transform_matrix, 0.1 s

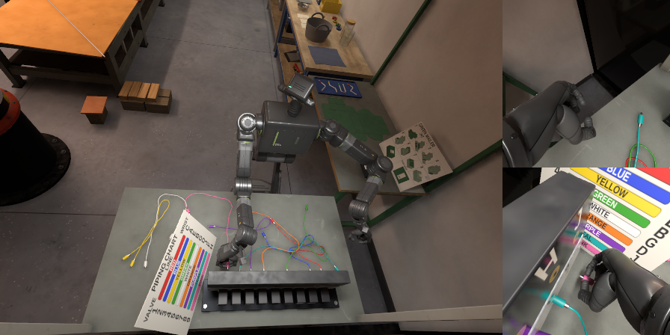R 646 -283 918, 34 20 -92, 1 -98 -21, 2, tips 18 34 106, 19 57 108, 7 45 62, -10 43 56, -22 42 50. L 540 362 963, 29 -19 -94, -24 -96 12, 14, tips 17 -27 106, 17 -68 108, 6 -43 74, -10 -40 66, -22 -39 60. Base. Camera 870 -355 2057, -56 14 -81, 3 99 15
right matrix: 0.940 0.011 0.341 0.646 -0.062 -0.977 0.204 -0.283 0.336 -0.213 -0.918 0.918; gripper: 0.002; thumb: 0.018 0.034 0.106; index: 0.019 0.057 0.108; middle: 0.007 0.045 0.062; ring: -0.010 0.043 0.056; little: -0.022 0.042 0.050
left matrix: 0.925 -0.244 0.293 0.540 -0.192 -0.962 -0.194 0.362 0.329 0.123 -0.936 0.963; gripper: 0.014; thumb: 0.017 -0.027 0.106; index: 0.017 -0.068 0.108; middle: 0.006 -0.043 0.074; ring: -0.010 -0.040 0.066; little: -0.022 -0.039 0.060
base: 0.000 0.000 0.000

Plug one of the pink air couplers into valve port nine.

right matrix: 0.934 0.161 0.320 0.610 0.103 -0.976 0.191 -0.264 0.343 -0.145 -0.928 0.935; gripper: 0.000; thumb: 0.019 0.040 0.103; index: 0.020 0.048 0.103; ring: -0.010 0.042 0.056; little: -0.022 0.042 0.051
left matrix: 0.924 -0.244 0.293 0.540 -0.192 -0.962 -0.193 0.362 0.329 0.122 -0.936 0.964; index: 0.017 -0.068 0.107; little: -0.021 -0.039 0.060
